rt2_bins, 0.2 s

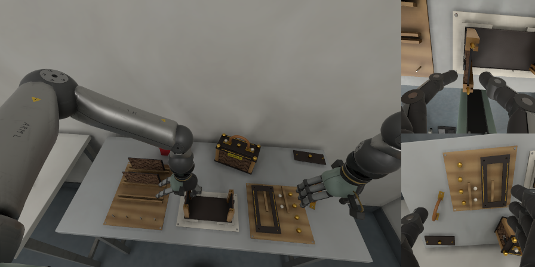R 393 -347 269, 1 1 -100, 0 100 1, 108, tips 0 -64 145, 23 62 147, 0 62 147, -23 62 147. L 423 89 145, 0 0 -100, 0 -100 0, 28, tips 0 24 145, 23 -102 129, 0 -22 147, -23 -102 129. Base. Camera 134 5 827, 66 6 -75, 9 -100 0

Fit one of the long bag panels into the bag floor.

0 128 128 128 128 128 128 36 128 128 128 128 128 128 128 128 128 128 128 128 128 128 128 128 128 128 96 128 150 130 128 140 137 128 107 130 128 140 137 128 128 128
